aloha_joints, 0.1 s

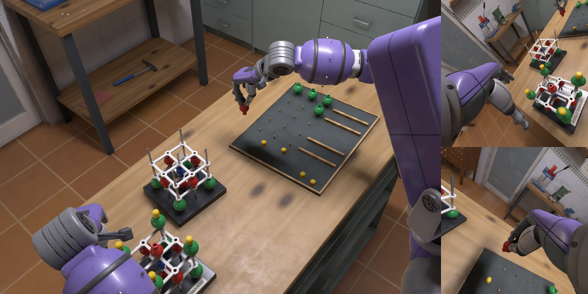R joints 92 75 -65 92 60 -63 40, 553 -464 183, 4 -2 -100, 94 -34 5, 3, tips 15 37 124, 24 54 125, 6 56 126, -10 43 56. L joints 102 25 -44 61 75 -86 -24, 645 132 277, 0 0 -100, -62 79 0, 96, tips 15 12 123, 21 -106 124, 4 -106 125, -13 -107 122. Torso joints 459. Base. Camera 246 419 978, 28 -63 -73, -93 -35 -6
[1.784, 0.434, -0.774, 1.071, 1.304, -1.501, -0.421, 1.00, 0.015, 0.012, 0.123, 0.021, -0.106, 0.124, 0.004, -0.106, 0.125, -0.013, -0.107, 0.122, 1.598, 1.317, -1.129, 1.613, 1.050, -1.105, 0.703, 0.03, 0.015, 0.037, 0.124, 0.024, 0.054, 0.125, 0.006, 0.056, 0.126, -0.010, 0.043, 0.056, 0.459, 0.000, 0.000, 0.000]

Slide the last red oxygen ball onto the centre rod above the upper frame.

[1.784, 0.434, -0.773, 1.070, 1.305, -1.500, -0.421, 1.00, 0.015, 0.012, 0.123, 0.021, -0.106, 0.124, 0.004, -0.106, 0.125, -0.013, -0.107, 0.122, 1.686, 1.213, -1.167, 1.638, 1.004, -1.205, 0.782, 0.00, 0.016, 0.047, 0.121, 0.023, 0.049, 0.123, 0.006, 0.050, 0.123, -0.010, 0.043, 0.056, 0.459, 0.000, 0.000, 0.000]
